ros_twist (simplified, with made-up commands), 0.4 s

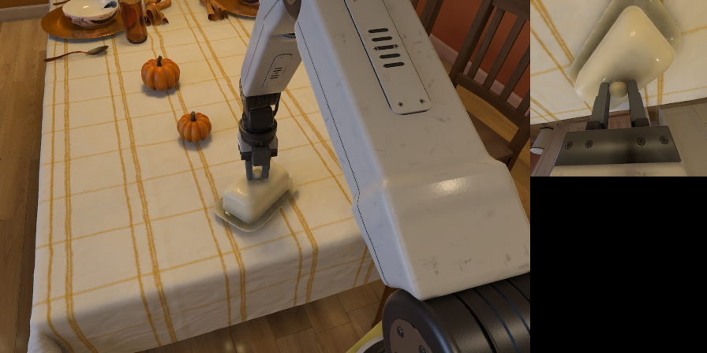R 583 -203 84, 0 0 -100, -46 -89 0, 21. Camera 107 182 658, 55 -47 -69, -63 -77 2

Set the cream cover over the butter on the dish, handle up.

twist: {linear: {x: 0.000, y: -0.001, z: -0.017}, angular: {x: 0.00, y: 0.00, z: 0.00}}
gripper: {position: 0.000}
